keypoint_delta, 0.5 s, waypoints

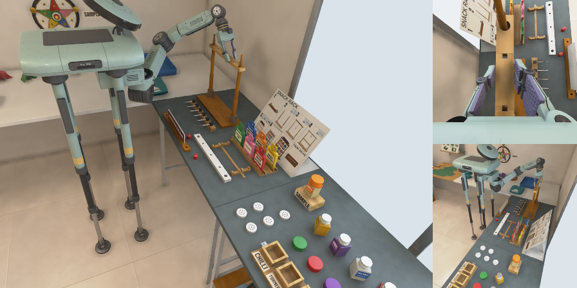R 137 587 1519, 36 83 -43, -89 16 -43, 35. Base. Camera 1772, 6 62 78, 100 -9 0

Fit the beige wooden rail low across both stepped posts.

R500510500467507485530495515 B500500500
